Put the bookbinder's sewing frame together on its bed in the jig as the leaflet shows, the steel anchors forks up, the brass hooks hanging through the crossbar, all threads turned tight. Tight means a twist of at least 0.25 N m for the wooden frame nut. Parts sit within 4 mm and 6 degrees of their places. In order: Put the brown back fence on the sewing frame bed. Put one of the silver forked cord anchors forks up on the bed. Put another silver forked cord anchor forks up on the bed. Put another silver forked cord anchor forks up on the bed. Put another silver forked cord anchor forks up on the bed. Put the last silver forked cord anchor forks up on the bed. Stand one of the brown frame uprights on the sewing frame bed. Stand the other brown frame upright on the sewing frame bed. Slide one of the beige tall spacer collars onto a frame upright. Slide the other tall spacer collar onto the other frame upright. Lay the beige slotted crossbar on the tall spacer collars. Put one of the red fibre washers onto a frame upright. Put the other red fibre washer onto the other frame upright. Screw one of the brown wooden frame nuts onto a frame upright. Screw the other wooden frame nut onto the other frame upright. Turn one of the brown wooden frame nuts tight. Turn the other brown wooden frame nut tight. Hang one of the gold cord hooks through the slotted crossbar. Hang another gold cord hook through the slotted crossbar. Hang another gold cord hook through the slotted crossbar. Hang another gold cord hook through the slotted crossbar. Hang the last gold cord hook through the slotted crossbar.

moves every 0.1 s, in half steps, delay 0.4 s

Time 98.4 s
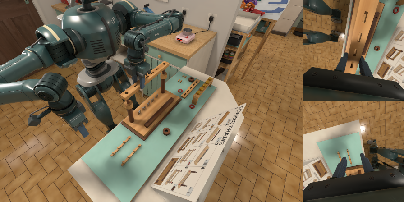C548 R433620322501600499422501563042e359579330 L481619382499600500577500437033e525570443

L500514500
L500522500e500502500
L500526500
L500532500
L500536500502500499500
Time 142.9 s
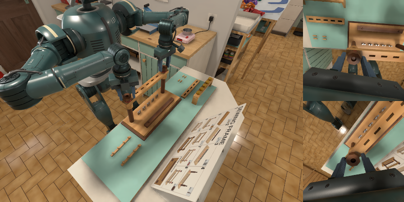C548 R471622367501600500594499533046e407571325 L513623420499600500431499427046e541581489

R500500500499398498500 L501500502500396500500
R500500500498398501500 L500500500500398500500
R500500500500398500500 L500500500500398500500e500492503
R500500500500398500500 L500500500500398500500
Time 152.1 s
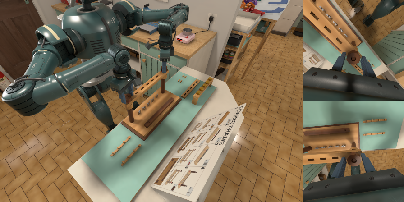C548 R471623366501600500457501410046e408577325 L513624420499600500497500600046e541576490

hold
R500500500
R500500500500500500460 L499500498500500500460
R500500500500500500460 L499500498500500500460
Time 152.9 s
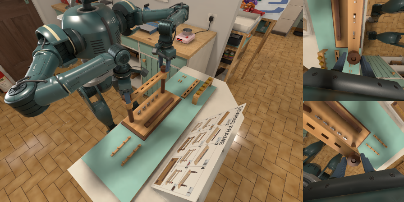C548 R471623366501600500522500402038e408579325 L513624420499600500437499577038e541575490

R500500500500594500500e497492500 L500500500500594500500e501502502
R500500500500602500500 L500500500500602500500
R500500500500602500500 L500500500500602500500
R500500500500602500500 L500500500500602500500
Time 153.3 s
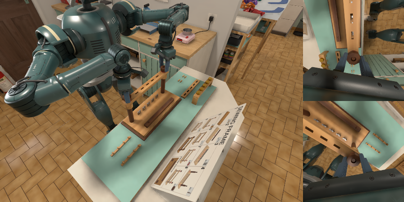C548 R471623366501600500507500400036e408579325 L513624420499600500448500586036e541576490

R500500500500602500500 L500500500500602500500e501498504
R500500500500604500500e497488500 L500500500500604500500
R500500500502602499500 L500500500500602500500
R500500500502602499500 L500500500500602500500
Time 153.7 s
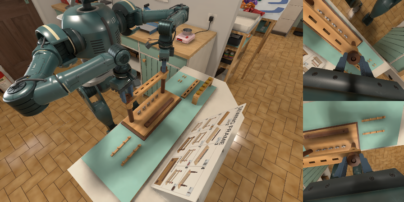C548 R471623366501600500436500423036e408578325 L513624420499600500523500597036e541577490

R500500500500602500500 L500500500500602500500
R500500500500602500500 L501500502500602500500
R500500500499602498500 L501500502500602500500
R500500500499602498500 L500500500500602500500e500500500
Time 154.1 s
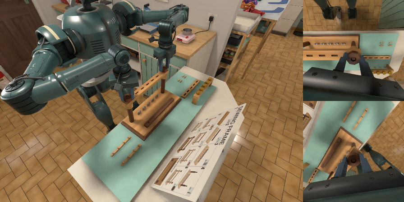C548 R470623366501600500400501492036e408576325 L513624420499600500585501552036e541577490

R500500500500602500500 L500500500500602500500
R500500500500602500500e497490500 L500500500500602500500
R501500502499602498500 L500500500500602500500
R501500502499602498500 L500500500500602500500
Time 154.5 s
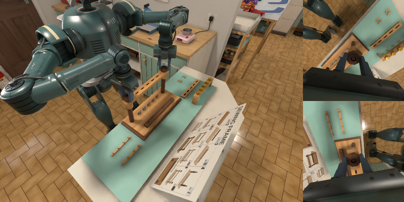C548 R470623366501600499424501564036e408576325 L513624420499600499597501477036e541579490

R500500500499602498500 L500500500500602500500e499502496
R500500500499602498500 L500500500500602500500
R500500500499602498500 L500500500500602500500
R502500499500602500500e497490500 L501500502500602500500e502498499
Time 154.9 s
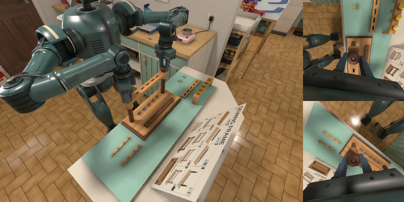C548 R470623366500600500492500600036e408574325 L513624420499600499552500415036e541580490

R502500499500602500500 L501500502500602500500
R500500500499602498500 L500500500500602500500
R500500500499602498500 L500500500500602500500
R502500499500602500500 L500500500500602500500
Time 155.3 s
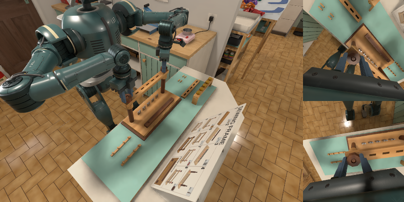C548 R470623367501600500564500576036e407574325 L513624420499600499477499403036e541581490

R502500499500604500500e503486503 L500500500500602500500e503498500
R500500500500604500500 L500500500500602500500
R500500500499580498500 L500500500500580500500
R500500500500536500500 L500500500500538500500
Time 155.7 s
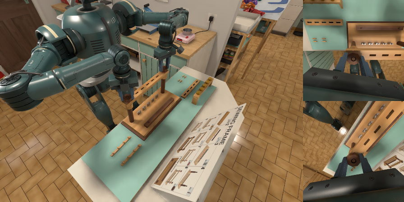C548 R470623367501600500600499509036e407572325 L513624420498600500415498447036e541582489

hold
hold
R500500500499500498510 L500500500500500500510
hold
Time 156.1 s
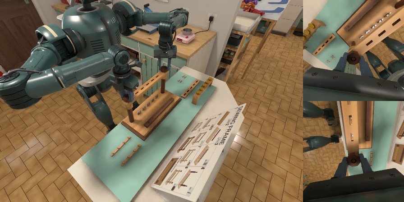C548 R470623367501600500585499447036e407570325 L513624420499600500400499509036e541582489

hold
hold
R500500500500492500500 L500500500500492500500
R500500500500456500500 L500500500500456500500
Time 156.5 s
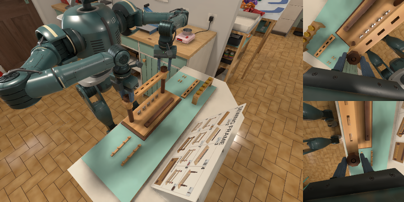C548 R470623366502600500584499446044e407570325 L513624420499600500401499511045e541582489

R500500500498418501500 L500500500500418500500
R500500500498402501500 L500500500500400500500
R501500502500400500500 L501500502502398499500e501490502
R500500500500398500500 L500500500502398499500
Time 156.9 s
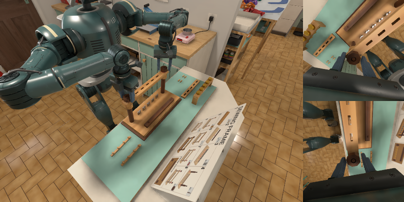C548 R470623366502600500588498452046e407570325 L513624420499600500400499504046e541582489

R497500500500398500500e500504500 L500500500500400500500
R500500500500396500500 L500500500500398500500
R500500500500398500500 L500500500500398500500
R500500500500400500500 L500500500500398500500
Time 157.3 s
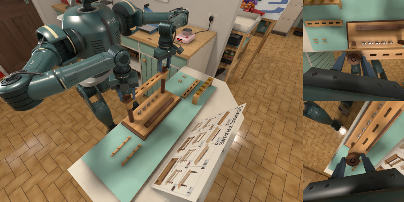C548 R471623367501600500597499524046e407572325 L513624420499600500425499434046e541581489

R500500500500398500500e500500500 L500500500500398500500
R500500500500398500500 L500500500502398499500
R500500500500398500500 L500500500502398499500
R499502498500398500500e500506500 L500500500500400500500e500492503
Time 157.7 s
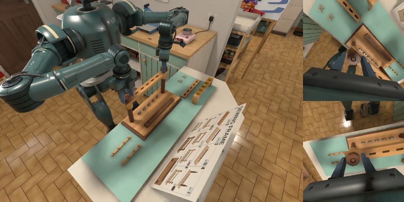C548 R470623366501600500552500586046e407574325 L513624420499600499493499400046e541581490

R502500499500400500500 L498500501500400500500
R502498499500398500500 L500500500500398500500
R500500500500398500500 L500500500500398500500
R500500500499400498500 L500500500500398500500e501494504
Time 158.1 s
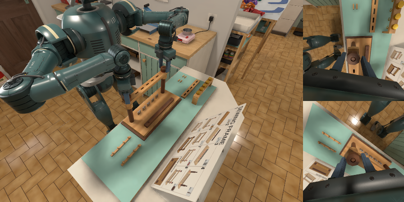C548 R470623366501600500475500597046e407575325 L513624420499600500566500425046e541580489

R500500500500398500500 L500500500500396500500
R500502500500398500500 L500500500500400500500
R500502500500398500500 L500500500500400500500
R500500500500398500500 L500500500500398500500e500490503
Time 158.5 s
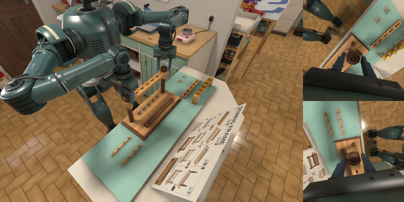C548 R470623366501600500414501551046e408576325 L513624420499600500600501493046e541579490

R501500502500398500500e500496500 L499500498500398500500
R501500502500400500500 L500498500500400500500
R500498500500406500500 L500498500500406500500
R500500500500442500500 L500500500500440500500
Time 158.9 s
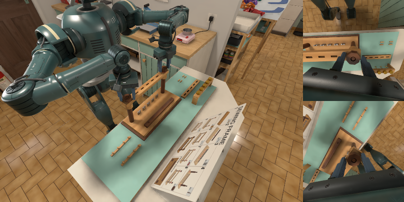C548 R470623366501600500403501475046e408577325 L513624420499600500575501566046e541579490

R500500500500480500500
hold
R500500500500500500460 L500500500500500500460
R500500500500500500460 L500500500500500500460
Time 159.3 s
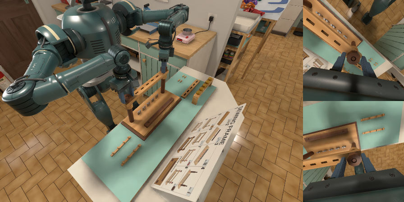C548 R471623366501600500443501418046e408577325 L513624420499600500514500599046e541577490

R500500500500500500460 L500500500500500500460
L500500500500500500490
L500500500500500500490
L500500500500500500490
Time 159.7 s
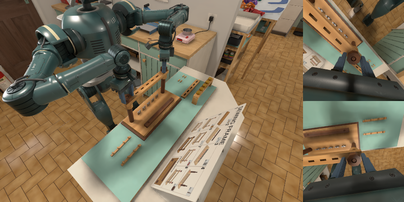C548 R471623366501600500446501416046e408578325 L513624420499600500510500600037e541577490

R500500500500500500463
hold
R500500500500508500500 L500500500500508500500
R500500500500542500500 L500500500500542500500
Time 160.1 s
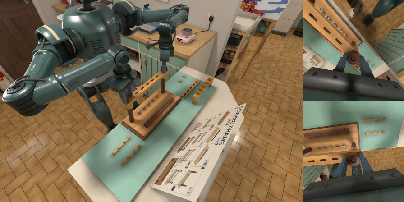C548 R471623366501600500446501416037e408578325 L513624420499600500510500600036e541577490

R500500500500578500500 L500500500498578501500
R500500500500594500500 L500500500498592501500
R500500500500598500500 L500500500500596500500e500500500
R500500500500596500500 L500500500500596500500
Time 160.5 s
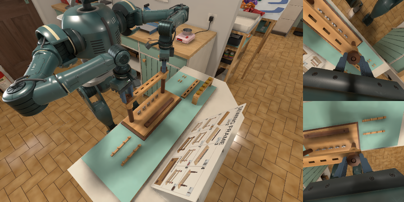C548 R471623366501600500440501420036e408578325 L513624420499600500517500599036e541577490

R500500500500598500500e500492500 L500500500500598500500
R500500500500598500500 L500500500500596500500
R500500500500598500500 L500500500500596500500
R500500500502598499500e498492501 L500500500501596502500
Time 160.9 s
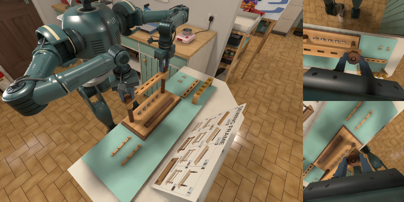C548 R471623366501600499402501479036e408577325 L513624420499600500577501564036e541578490

R500500500502598499500 L500500500501596502500
R498500501502598499500 L498500501500596500500e500502500
R498500501502598499500 L500502503500596500500
R501500502502596499500 L501502502500596500500
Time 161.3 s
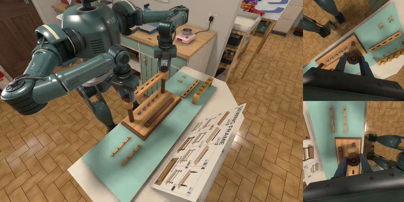C548 R471623366501600499414501551036e408576325 L513624420499600499600501495036e541579490

R501500502500598500500 L501500502500596500500
R501500502500596500500e501492502 L500500500500596500500e503498497
R501500502502598499500 L500502500502598499500
R500500500502598499500 L500502500502596499500
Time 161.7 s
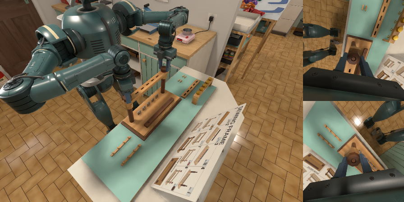C548 R470623366501600499472501596036e407575325 L513624420499600499571500429036e541580490

R501500502500594497500 L501500502500592500500
R503500500500574497500 L501500502500572500500
R502500499502552499500 L501500502500552500500
R500500500502544499500e498494501 L501500502500544500500
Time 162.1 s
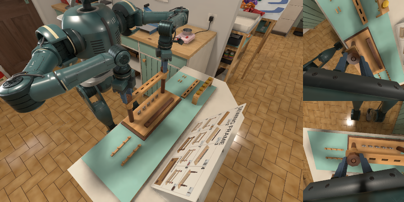C548 R470623366500600500545500589036e408574325 L513624420499600499504499400036e541580490

R500500500500540500500 L500500500500540500500
R500500500500526500500 L500500500500526500500
hold
L501500502500506500500
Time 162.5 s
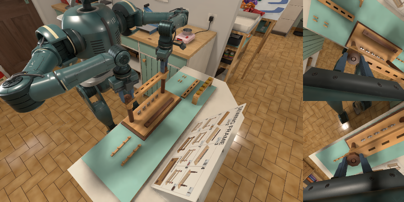C548 R470623366501600500583500556036e408574325 L513624420499600499456499410036e541582490

hold
hold
R502500499500504500512 L500500500500504500512
hold
hold
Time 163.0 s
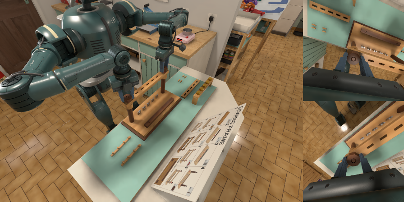C548 R470623367501600500589499545036e407573325 L513624420499600499444499417036e541582490

hold
R498498501 L500498500
R498488501 L500488500
R500474500 L500472500
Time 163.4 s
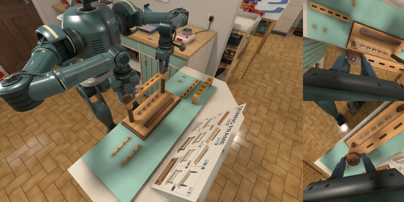C548 R470623366501600500590499544048e407573325 L513625420499600499443499418048e541582490

R496462495499492498500 L500450500e499470496
R489458486500482500500 L501438502500500500492e497452497
R477474475500466500500 L507448499500494500500e496460495
R467494462500452500500 L517474496502484499500
R464504455500442500500 L537506488500468500500
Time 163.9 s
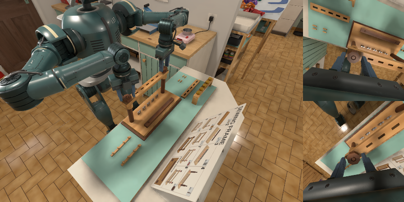C548 R470620366501600500590499543048e407572325 L513621420499600499443499418048e541580489

R462506453500438500500 L555534482500454500500
R460506453500436500500 L569552480500444500500
R460506453498436501500 L575556478500438500500
R458506451498438501500e444506504 L579558477500434500500
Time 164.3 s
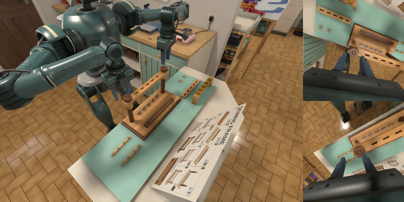C548 R466615361501600500577499564048e400571324 L515611420499600500448499415040e541573489

R458506451500438500500e441506506 L579558477500434497500
R460506453500436500500e445510508 L576558477500434497500
R460508453498436501500e449506510 L578558476499434498500
R461506452498436501500e452510510 L579558477499434498500
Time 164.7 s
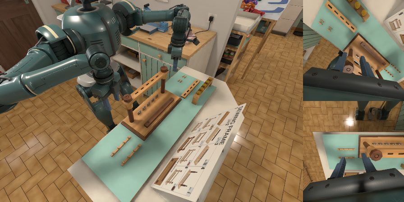C548 R457616350501600499538500593048e387574323 L529621415499600500487499401040e541578489

R460506450500436500500e452510513 L576556477499436498500
R458508451501436502500 L569558478500442497500
R460506453500436500500 L559556481500450497500
R463504458498442501500 L537546488499468498500
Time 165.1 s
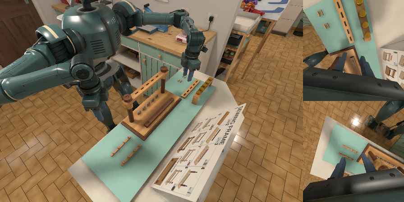C548 R447618340501600499490501600048e374576325 L547634410499600500537500407040e541583485

R467504462498450501500 L513536497
R477504472500464500500 L503520497499498498500
R486502483500478500500
R494500492500490500500
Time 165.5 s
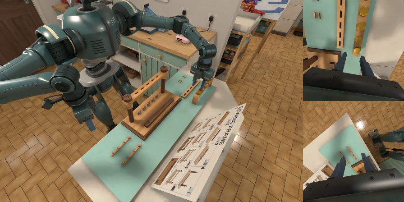C548 R439619329501600500444501583048e364578328 L562647406500600500574500432040e540588477

R499500498500496500500
hold
hold
L500512500
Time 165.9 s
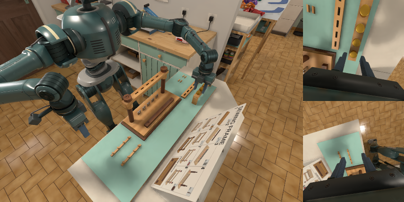C548 R433620322501600499423501564048e359578330 L564652405500600500577500437040e540591476

L500524503498500501500e502502499
R500500500 L498528501e500504500
L500522500
L500512500
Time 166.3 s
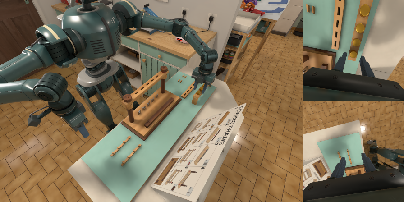C548 R433620322501600499422501563048e359579330 L564652405500600500577500436040e540591476

hold
L500500500
L500500500500500500460
hold
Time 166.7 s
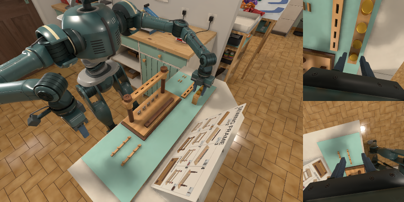C548 R433620322501600499422501563048e359579330 L564657405499600499577500436040e539592476

hold
hold
L500498500
L500488500
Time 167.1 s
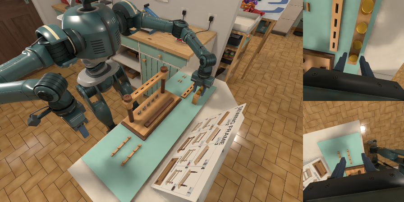C548 R433620322501600499422501563048e359579330 L564657405500600499577500436034e539592476

L500474500
L500454500
L500440500
L498436501
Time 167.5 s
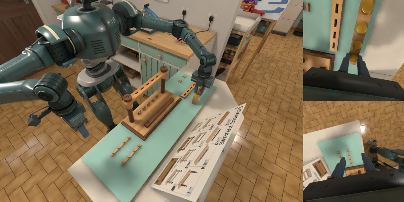C548 R433620322501600499422501563048e359579330 L564657405499600499577500436022e539592476

L497436500
L483440495
L464446488
L440454479
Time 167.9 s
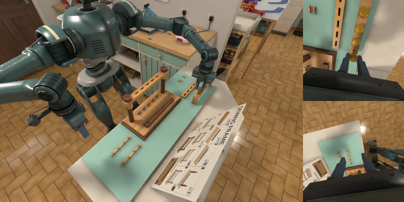C548 R433620322501600499422501563048e359579330 L564648405500600499577500436022e540588477

L416460472e500478487
L408464469
L405464468
L405464468
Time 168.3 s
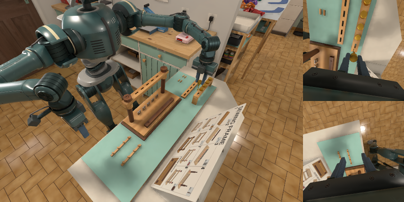C548 R433620322501600499422501563048e359579330 L560635404500600499577499437022e540583477

L407464467
L404464467
L407464470e483476450
L405464468500500500500e480474449
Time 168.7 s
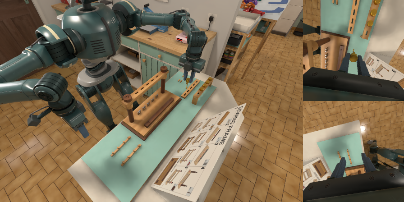C548 R433620322501600499422501563048e359579330 L540626398500600499577499436022e540579473

L407464467e475478443
L404466467e470476440
L405470468
L405474468
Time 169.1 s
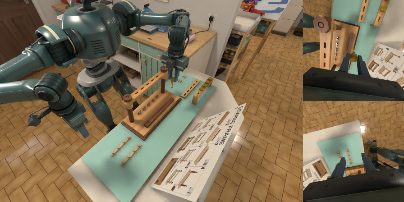C548 R433620322501600499422501563048e359579330 L519618391500600499577500436022e537575464

L405478468
L419486473
L437496479
L463510486500500500500
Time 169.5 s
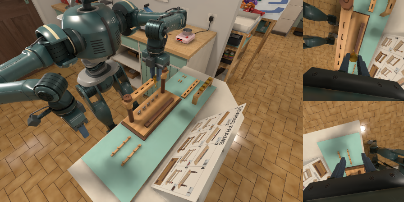C548 R433620322501600499422501563048e359578330 L498611384500600499577500437022e530570451

L485522494
L496516498
L500506500
hold
